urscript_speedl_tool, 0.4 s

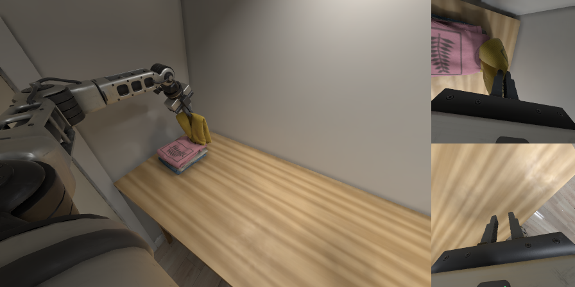R 409 390 -2, 0 100 0, 28 0 -96, 24. L -116 324 617, 28 87 40, 54 -49 68, 4. Base. Head 36 39. Camera 1362, 0 63 78, 100 0 0

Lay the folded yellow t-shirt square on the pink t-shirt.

speedl(in_tool([0.000, 0.000, 0.000, 0.00, 0.00, 0.00]), a=5) # right
rq_move(199) # right
speedl(in_tool([-0.002, -0.064, -0.018, -0.13, 0.01, 0.00]), a=5) # left
rq_move(245) # left
set_base([0.000, 0.000, 0.000])
set_head([0.00, 0.00])
